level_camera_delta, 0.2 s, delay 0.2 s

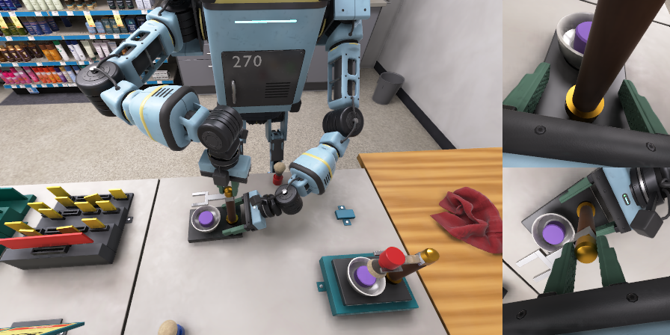R -58 499 337, 0 100 -1, 98 0 -21, 25. L -75 658 333, -91 40 -10, -11 0 99, 80. Base. Camera 1491, 0 77 64, 100 0 0

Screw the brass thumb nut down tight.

R499502499501611499494 L502513501500500496500 B500500500
